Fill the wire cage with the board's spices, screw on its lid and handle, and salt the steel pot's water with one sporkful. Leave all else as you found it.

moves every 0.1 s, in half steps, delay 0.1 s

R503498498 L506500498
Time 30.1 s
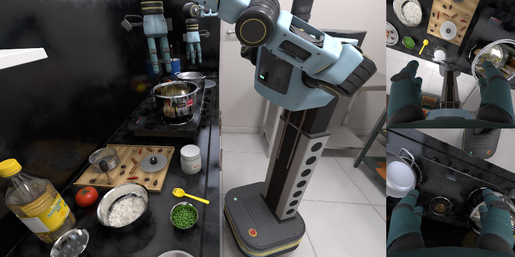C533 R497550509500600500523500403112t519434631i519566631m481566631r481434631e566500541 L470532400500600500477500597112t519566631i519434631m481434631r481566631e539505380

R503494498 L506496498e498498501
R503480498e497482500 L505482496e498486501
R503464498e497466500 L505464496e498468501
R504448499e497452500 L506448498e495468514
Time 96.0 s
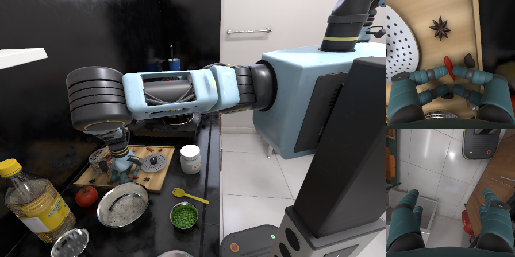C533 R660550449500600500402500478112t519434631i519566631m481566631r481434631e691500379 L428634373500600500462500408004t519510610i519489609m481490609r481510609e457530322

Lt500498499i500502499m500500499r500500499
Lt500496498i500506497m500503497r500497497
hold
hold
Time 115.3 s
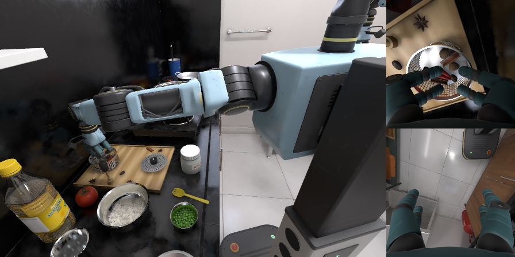C533 R660550449500600500402500478112t519434631i519566631m481566631r481434631e691500379 L393622395500600500416500554022t519519609i519480609m481480609r481520609e450546348

L502498499500498500500
L504500499500484500500
L508504501500468500500
L514508502500448500500
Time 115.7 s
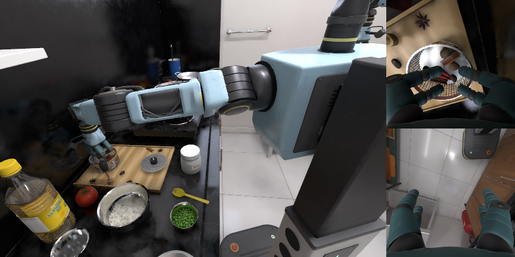C533 R660550449500600500402500478112t519434631i519566631m481566631r481434631e691500379 L394622396500600500413500549022t519519609i519480609m481480609r481520609e450546348

L518508504500438500500
L517506510500442500500
L515506516500454500500
L511504524500474500500
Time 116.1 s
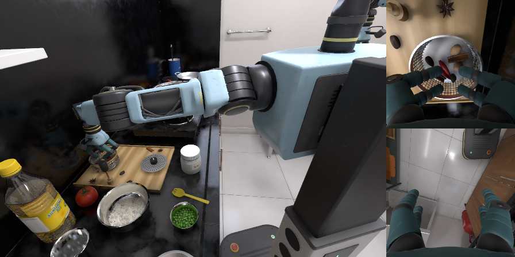C533 R660550449500600500402500478112t519434631i519566631m481566631r481434631e691500379 L396624397500600500401500515022t519519609i519480609m481480609r481519609e450546347

L508502531500488500500
L505500536r500501501
L505500536
L505500536
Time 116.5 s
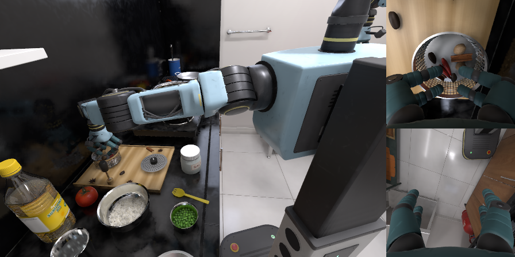C533 R660550449500600500402500478112t519434631i519566631m481566631r481434631e691500379 L397624403500600500400500506022t519519609i519480609m481480609r481519609e450548351

L505500534
L504500522
hold
hold
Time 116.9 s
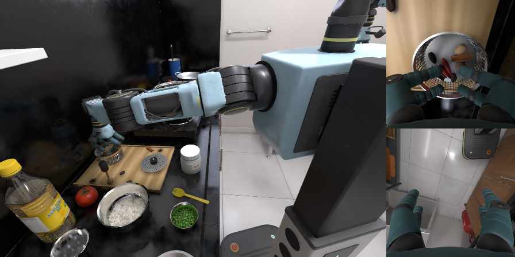C533 R660550449500600500402500478112t519434631i519566631m481566631r481434631e691500379 L398624408500600500400500507022t519519609i519480609m481480609r481520609e451551356

Lr500501501
hold
hold
L501482494m500500501
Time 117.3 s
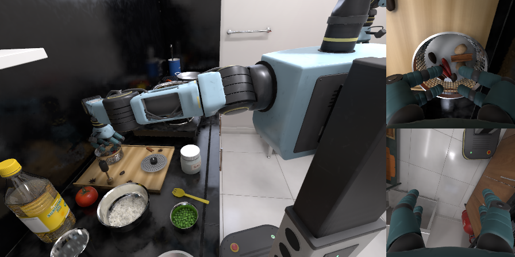C533 R660550449500600500402500478112t519434631i519566631m481566631r481434631e691500379 L398624408500600500400500507022t519519609i519480609m481480609r481520609e451551356

L504464485500502500500t500504500i500496500m500496501r500505501
L524460462500510500500m500496500r500504500
L552470439500522500500i500497500m500497500r500503500
L573482421500530500500
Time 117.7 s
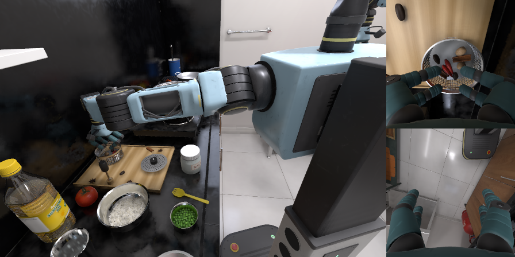C533 R660550449500600500402500478112t519434631i519566631m481566631r481434631e691501379 L400619405499600500401499511029t519523609i519478609m481478609r481523610e450547351

L581490412500532497500e514418402
L586496411500534497500
L586500411499534496500
L586502411499534496500
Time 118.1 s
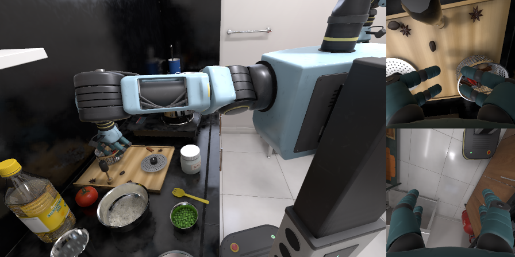C533 R660550449500600500402500478112t519434631i519566631m481566631r481434631e691500379 L414617390498600500405498531030t519523609i519477609m481477609r481524610e453532333

L583506411499534496500
L575526419500530497500
L561546435500524497500
L539554459499516498500
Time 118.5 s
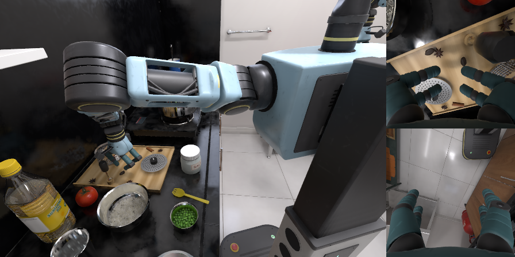C533 R660550449500600500402500478112t519434631i519566631m481566631r481434631e691500379 L429620375499600500413499549030t519523609i519477609m481477609r481524610e459521321

L519550478499508498500
L508534491
hold
hold
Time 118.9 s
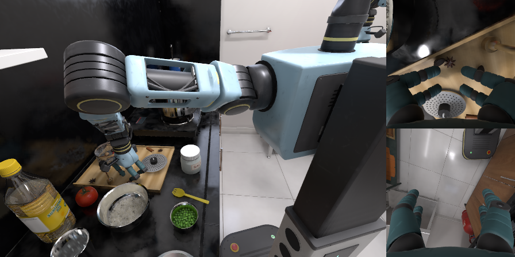C533 R660550449500600500402500478112t519434631i519566631m481566631r481434631e691500379 L432628371500600500416500554030t519523609i519477609m481477609r481524610e459521322

hold
L500510497
L500522497
L500528497
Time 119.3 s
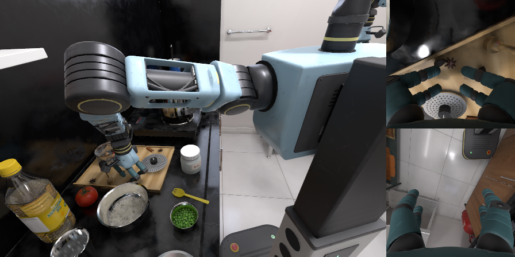C533 R660550449500600500402500478112t519434631i519566631m481566631r481434631e691500379 L433630371500600500416500554030t519523609i519477609m481477609r481524610e459521322

L502526499
L502520499
Lt500495500i500502504m500505500r500494500
hold
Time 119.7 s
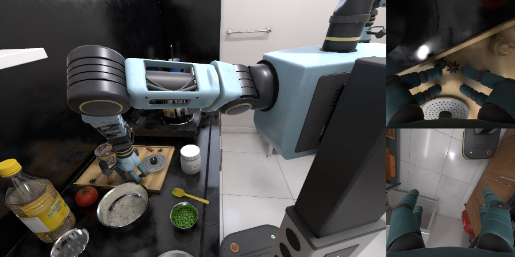C533 R661551449500600500402500478112t519434631i519566631m481566631r481434631e691500379 L433633370500600499416500554026t519523609i519481604m481477609r481524610e457523324

Lt500495500i500500505m500505500
Lt500495500i500500506m500505500r500494500
Lt500495500i500500506m500505500r500494500
Lt500495500i500500506m500505500
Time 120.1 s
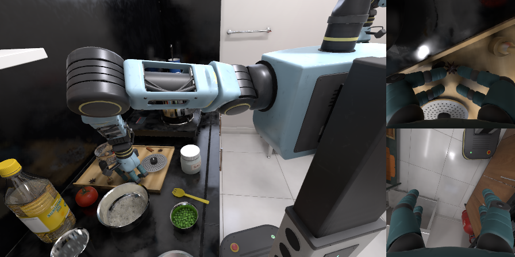C533 R660550449500600500402500478112t519434631i519566631m481566631r481434631e691500379 L433633371500600499416500554013t519516609i519487604m481483609r481517610e457523324

L500502497t500495500i500502503m500505500r500495500
Lt500501500i500498502m500505500r500495500
Lm500505500r500495500
Lt500501499m500505500r500495500
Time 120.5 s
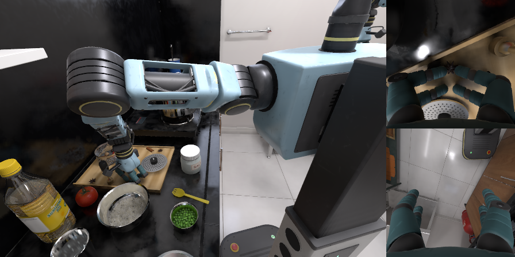C533 R660550449500600500402500478112t519434631i519566631m481566631r481434631e691500379 L433634371500600500416500554011t519514610i519487608m481489609r481511609e457524324

Lm500505500r500495500
Lr500497500
Lt500498499i500501500m500502498r500498498
Lt500497498i500503499m500502496r500497496
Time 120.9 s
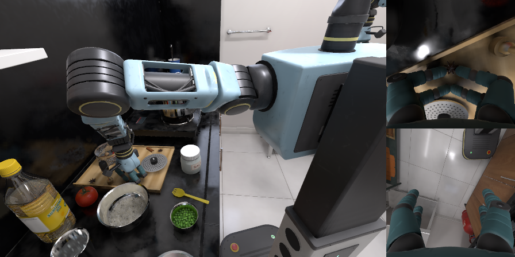C533 R660550449500600500402500478112t519434631i519566631m481566631r481434631e691500379 L433634371500600499416500554012t519515609i519486607m481493610r481507610e457524324

L500500497m500502497
L500494497t500497499i500503500m500503498
L502488499
L500482500
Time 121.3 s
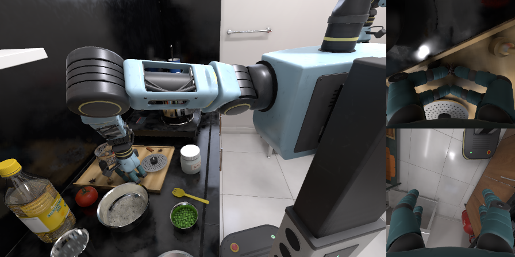C533 R660550449500600500402500478112t519434631i519566631m481566631r481434631e691500379 L433633370500600500416500554008t519513608i519489606m481493608r481506608e457523324

L500480500t500498499i500502500m500504498r500497498e508496487
Lt500498499i500502500r500495498
Lt500496501i500503502m500502501r500498501
L502498499t500497502m500502501
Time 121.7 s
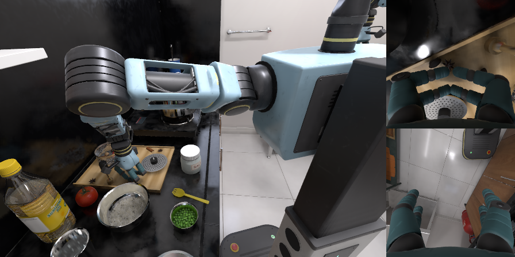C533 R660550449500600500402500478112t519434631i519566631m481566631r481434631e691501379 L433630371500600500416500554003t519510607i519491607m481494608r481506608e458522322

Lt500497501i500503502
Lt500500501i500499502m500498500r500502500
Lt500513500i500485501m500484499r500516499
Li500484500m500484499r500516499
Lt500513500
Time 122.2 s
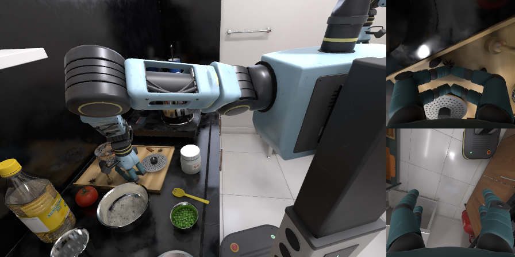C533 R660550449500600500402500478112t519434631i519566631m481566631r481434631e691501379 L433630371500600500416500554004t519510609i519490610m481490610r481510610e459522322

hold
L502494499r500503500
L502488499
L502486499
